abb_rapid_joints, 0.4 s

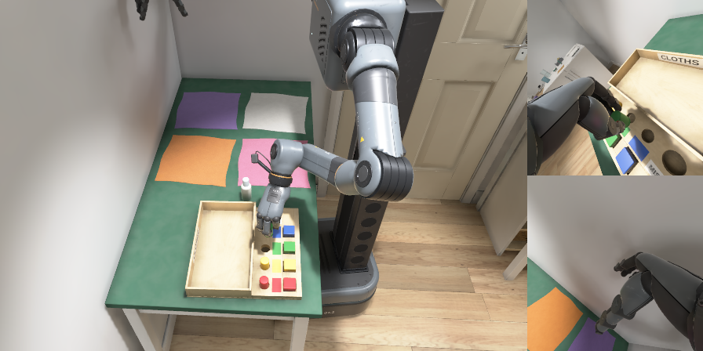R joints 62 67 -31 108 -114 91 -135, 553 -159 527, 0 0 -100, 100 0 0, 96, tips 17 -13 122, 29 106 123, 6 107 125, -18 107 121. L joints 4 72 -73 129 0 -90 145, 297 312 109, -1 0 -100, -42 -91 1, 19, tips 16 -27 124, 25 -62 125, 6 -63 125, -13 -41 59. Torso joints 847. Base. Camera 378 1017 1051, -7 -69 -72, -100 10 0
T_ROB_R: MoveAbsJ [61.7,67.3,-31.2,107.8,-113.8,91.3,-134.5], vmax, fine, tool0;
T_ROB_R: g_MoveTo 96.0;
T_ROB_R: Set_thumb [16.8,-12.7,121.9];
T_ROB_R: Set_index [29.1,106.0,123.5];
T_ROB_R: Set_middle [5.6,107.0,124.6];
T_ROB_R: Set_ring [-18.0,106.8,121.1];
T_ROB_L: MoveAbsJ [3.5,71.7,-72.5,129.4,0.4,-90.4,144.6], vmax, fine, tool0;
T_ROB_L: g_MoveTo 19.2;
T_ROB_L: Set_thumb [16.3,-26.8,123.6];
T_ROB_L: Set_index [24.8,-62.1,125.3];
T_ROB_L: Set_middle [5.6,-62.9,124.5];
T_ROB_L: Set_ring [-13.4,-41.2,58.7];
Set_torso [847.4];
Set_base [0.0,0.0,0.0];

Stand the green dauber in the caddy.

T_ROB_R: MoveAbsJ [61.5,67.3,-31.3,107.9,-113.9,91.1,-134.5], vmax, fine, tool0;
T_ROB_L: MoveAbsJ [4.8,69.3,-72.6,121.9,2.6,-86.7,146.1], vmax, fine, tool0;
T_ROB_L: g_MoveTo 4.4;
T_ROB_L: Set_thumb [17.4,-33.3,122.4];
T_ROB_L: Set_index [24.9,-57.5,124.1];
T_ROB_L: Set_middle [5.6,-61.1,124.1];
T_ROB_L: Set_ring [-13.2,-41.3,58.6];
Set_torso [849.0];
